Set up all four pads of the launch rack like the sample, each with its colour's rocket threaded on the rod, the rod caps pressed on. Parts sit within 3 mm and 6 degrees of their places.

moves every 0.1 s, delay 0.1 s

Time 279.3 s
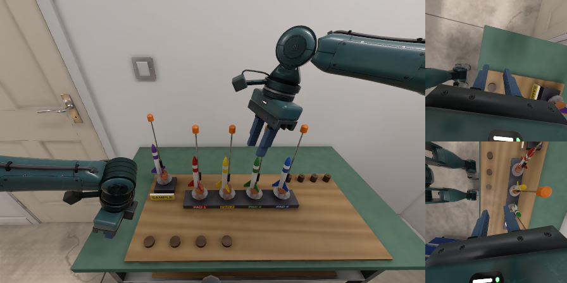C535 R517565335479597493467500594033e590522297 L430621312461592496487499599033e386545288 E500535

R455485523500491501500 L517503498498464508500e525508522
R455485524500491501500 L517501498497464507500e522508517
R456486524500491501500 L518501497496464506500e520509514
R458488524500493501500 L518499497495464505500
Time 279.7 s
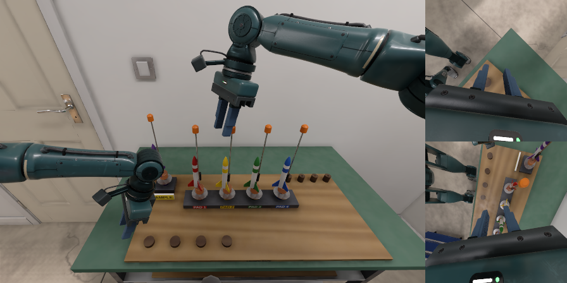C535 R497559345479597489454500589033e566520305 L438622311461587469437499578033e396549297 E500535

R463490523501495501500 L519497497494464505500
R473492518 L519495498494464505500
R485496512 L520494498493465504500
R494498506 L520492499493465502500
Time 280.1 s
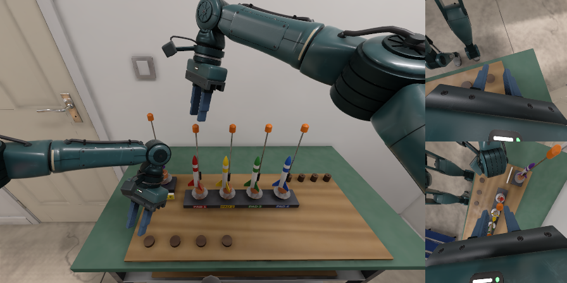C535 R485555352479597488449499586033e547520306 L446619310479580444406500534033e400552299 E500535

L520491500493465501500e497503498
R500500501500500500500 L520490502492464500500e494502496
L520489503492464499500
L520488504492464498500
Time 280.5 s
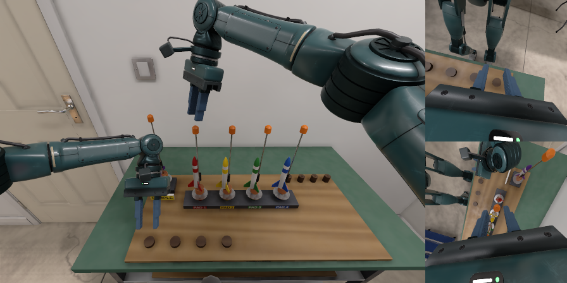C535 R484556353479597488449499586033e546521306 L455616311514572432402501481033e397555297 E500535

L520486506493464498500
L520484509493464497500
L519483510493465495500e478499483
L518482513494465494500
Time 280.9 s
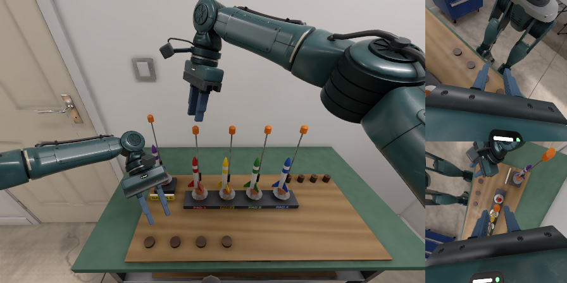C535 R484556353479597489449499586033e546521306 L464609314552563443426500433033e389556290 E500535

L517481515495464494500
L515480517496464493500
L514479519497464492493
L513476524498465492500e481495476
